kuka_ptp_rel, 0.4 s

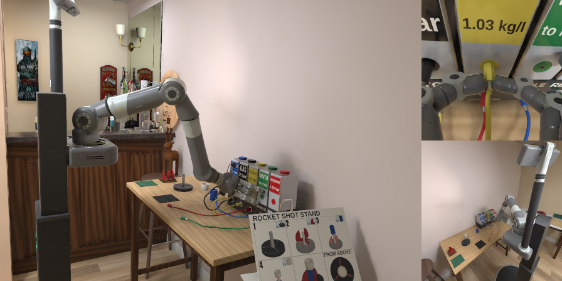R joints 36 63 15 103 -7 -54 92, 769 -216 136, 90 -7 -43, -5 -100 6, 8, tips 0 -19 158, 30 94 176, 0 12 161, -30 94 176. Torso joints 910. Base. Camera -171 -1487 622, 48 86 -15, 87 -48 5

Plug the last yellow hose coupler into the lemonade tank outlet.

PTP_REL {A1 1.53, A2 -2.13, A3 0.35, A4 3.23, A5 -1.70, A6 -0.79, A7 0.46}
GRIP(15.9)
SET_thumb({thumb_x 0.0, thumb_y -14.5, thumb_z 5.6})
SET_middle({middle_x 0.0, middle_y 20.1, middle_z 9.5})
